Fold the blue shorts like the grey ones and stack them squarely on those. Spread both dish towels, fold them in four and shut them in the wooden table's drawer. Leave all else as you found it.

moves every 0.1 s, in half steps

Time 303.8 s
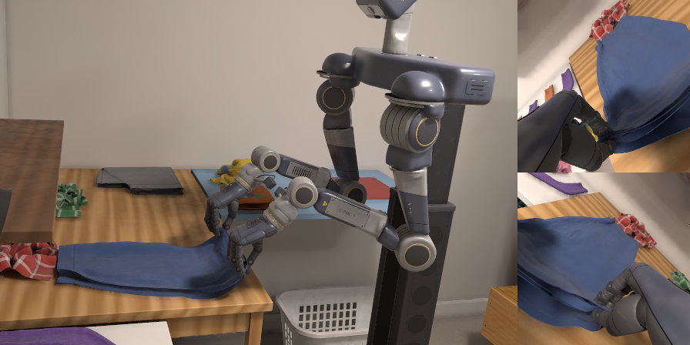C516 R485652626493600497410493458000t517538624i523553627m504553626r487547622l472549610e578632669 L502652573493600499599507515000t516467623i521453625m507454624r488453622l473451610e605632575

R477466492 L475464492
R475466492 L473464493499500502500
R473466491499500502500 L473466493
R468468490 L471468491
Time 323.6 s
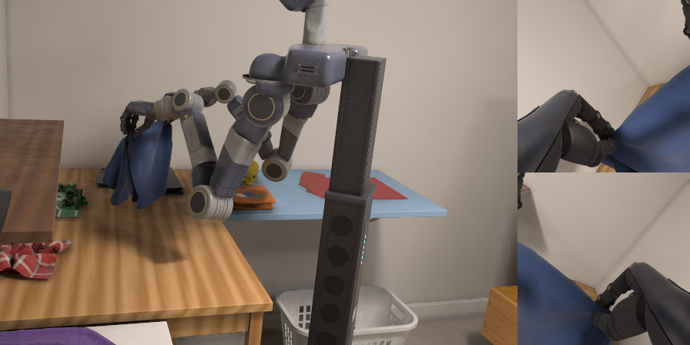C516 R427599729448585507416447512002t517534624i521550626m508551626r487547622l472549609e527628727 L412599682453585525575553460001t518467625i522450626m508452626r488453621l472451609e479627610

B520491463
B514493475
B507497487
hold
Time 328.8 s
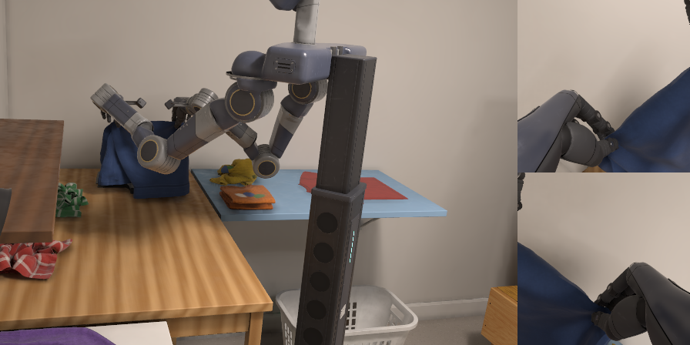C516 R436605749474583549461444573000t516534624i521550626m502549626r487547622l472549609e517626726 L389605734493583555512556418000t520466625i522450626m508452625r488453621l472451609e443603631

R493516529 L493516527
R493518529 L493516527501500502500
R493516527 L493516527
R493516527 L493516527
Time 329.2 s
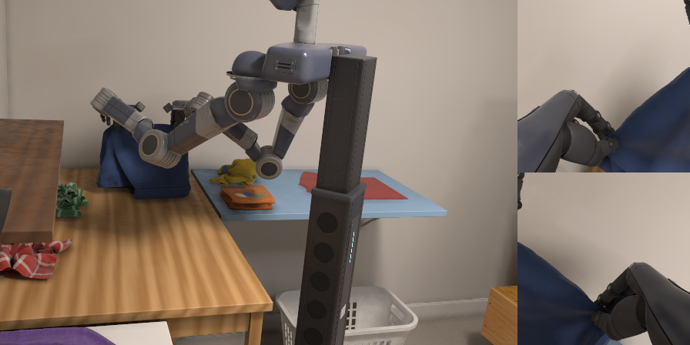C516 R434609756474583549461444573000t516534624i521550626m502549626r487547622l472549609e519627727 L386609740492583555511556418000t520466625i522450626m508452625r488453621l472451609e443600637

R493516527 L494514524
R498508515 L498506515
hold
hold
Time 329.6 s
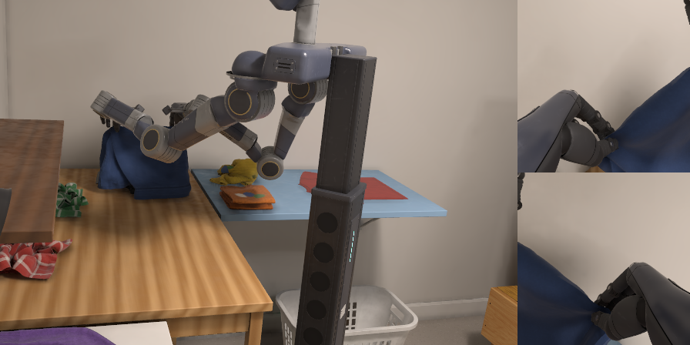C516 R432611759474583549461444573000t516534624i521550626m502549626r487547622l472549609e521628727 L385611744492583555511556418000t520466625i522450626m508452625r488453621l472451609e443598640

R501498498 L503498495
hold
hold
hold
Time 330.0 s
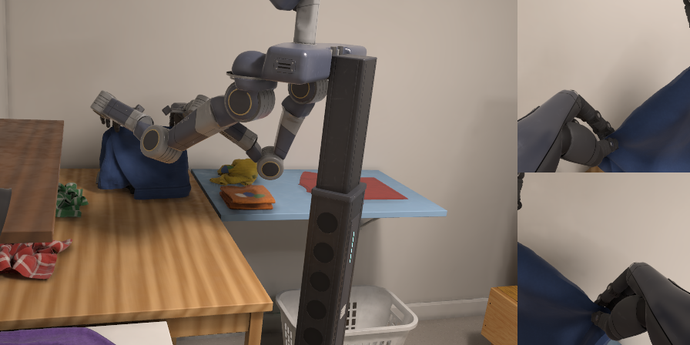C516 R432611759474583549461444573000t516534624i521550626m502549626r487547622l472549609e521628727 L385611744492583555511556418000t520466625i522450626m508452625r488453621l472451609e443598640

hold
hold
hold
hold
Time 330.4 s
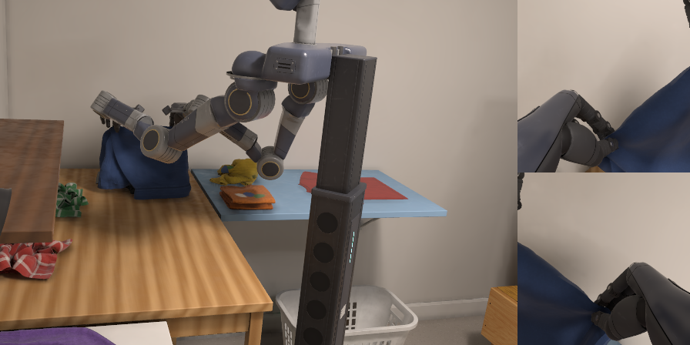C516 R432611759474583549461444573000t516534624i521550626m502549626r487547622l472549609e521628727 L385611744492583555511556418000t520466625i522450626m508452625r488453621l472451609e443598640

hold
hold
hold
hold
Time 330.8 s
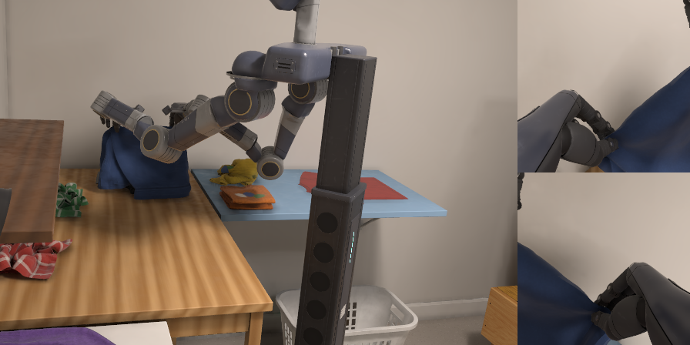C516 R432611759474583549461444573000t516534624i521550626m502549626r487547622l472549609e521628727 L385611744492583555511556418000t520466625i522450626m508452625r488453621l472451609e443598640

hold
hold
hold
hold
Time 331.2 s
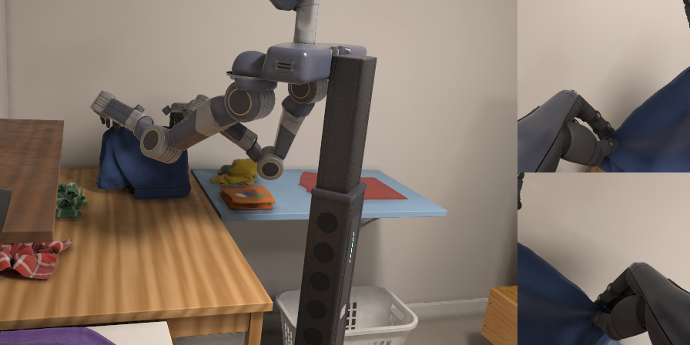C516 R432611759474583549461444573000t516534624i521550626m502549626r487547622l472549609e521628727 L385611744492583555511556418000t520466625i522450626m508452625r488453621l472451609e443598640

hold
hold
R503498495 L503498495
R502498493 L502498493 B501499499
R501498489e496496507 L501498489 B502498498
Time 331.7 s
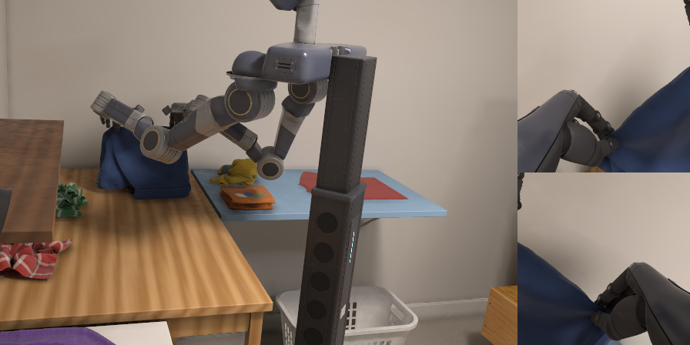C516 R433611759474583549461444573000t516534624i521550626m502549626r487547622l472549609e521628727 L385611744492583555511556418000t520466625i522450626m508452625r488453621l472451609e443599640

R501498487 L502498485 B503498497
R501498487500498500500 L503498481500498500500 B504497496
R499498482 L502498477 B505496495
R500498477500498500500 L501496473500498500500 B505495494
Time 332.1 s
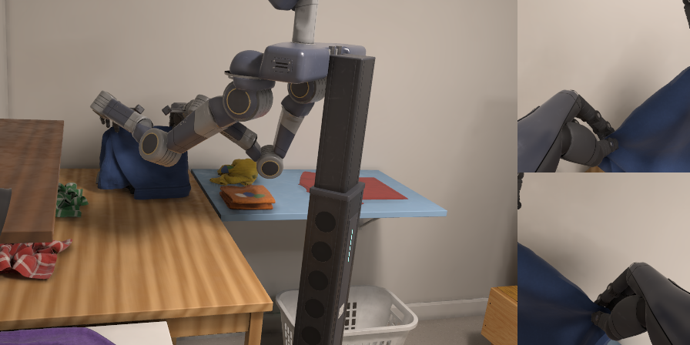C516 R432611759474583549461444573000t516534624i521550626m502549626r487547622l472549609e520627730 L385611744492583555511556418000t520466625i522450626m508452625r488453621l472451609e442601640

R501498473500498500500 L502496470500498500500 B506494493
R500498471500496500500 L501498466500496500500e498514471 B507494493
R500498469 L502498462 B508493492
R498498463500496500500 L499498459500498500500 B508493491
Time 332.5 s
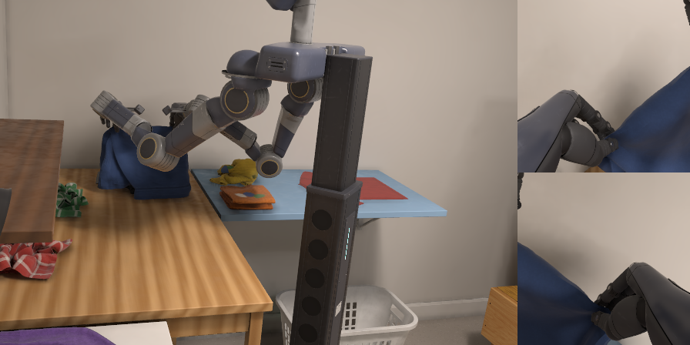C516 R433611759474583549461444573000t516534624i521550626m502549626r487547622l472549609e519627733 L385611744492583555511556418000t520466625i522450626m508452625r488453621l472451609e440605640

R498498463 L501498456500496500500 B509492490
R500500461500496500500 L502498454500496500500 B510491490
R499498459501496502500 L502498452500496500500 B511491489
R499498457500496500500 L501498450500496500500 B511491489
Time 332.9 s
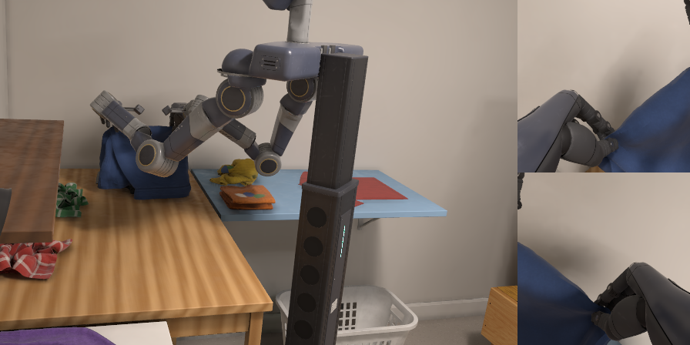C516 R433611759474583550462444573000t516534624i521550626m502549626r487547622l472549609e518627737 L385611744492583555511556418000t520466625i522450626m508452625r488453621l472451609e440610641

R496498455500494500500 L500498446500496500500 B511490488
R498498453 L499498444500496500500 B511489488
R500498452500496500500 L501498444500496500500 B512489487
R500498452500494500500 L503498443500496500500 B512490487
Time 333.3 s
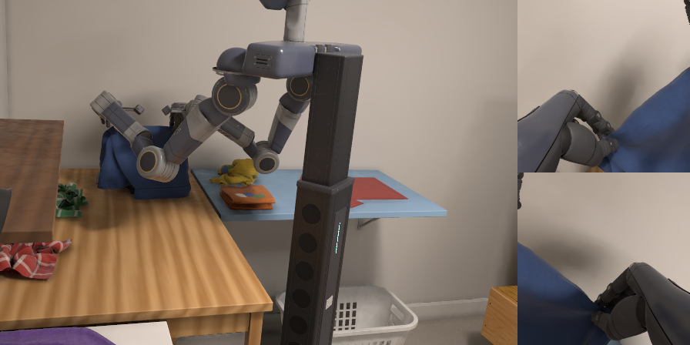C516 R433611759474583550462444573000t516534624i521550626m502549626r487547622l472549609e516627743 L385611744493583556511556418000t520466625i522450626m508452625r488453621l472451609e440614644

R497500451500494500500 L501498444500494500500 B512490487
R497498449500496500500 L499498442498494501500 B512489487
R499498449500496500500 L500498440500496500500 B513489487
R500498452500494500500 L501498442500496500500 B513489487
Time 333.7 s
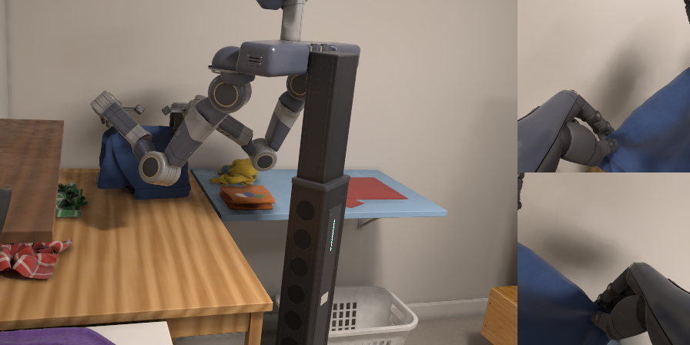C516 R432611759474583550462444573000t516534624i521550626m502549626r487547622l472549609e513626748 L385611744492583556511556418000t520466625i522450626m508452625r488453621l472451609e441619649

R498498453500494500500 L501500444500496500500 B512489487
R497498451500494500500e480490495 L502498446500496500500e515510471 B512489487
R500498452 L502496446498496501500 B512489487
R500500454498496501500 L502498446498496501500 B512490488
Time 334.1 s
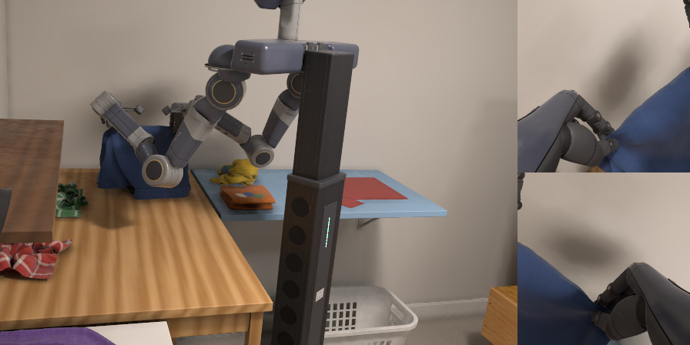C516 R433611759474583550462444573000t516534624i521550626m502549626r487547622l472549609e510624754 L385611744492583556511556418000t520466625i522450626m508452625r488453621l472451609e442622653

R498500455498494501500 L500500448500496500500 B511490488
R499498457500496500500 L501498450500496500500 B510491488
R499498459500496500500 L502498452500496500500 B510491489
R500498463500496500500 L502498454500496500500 B510491490
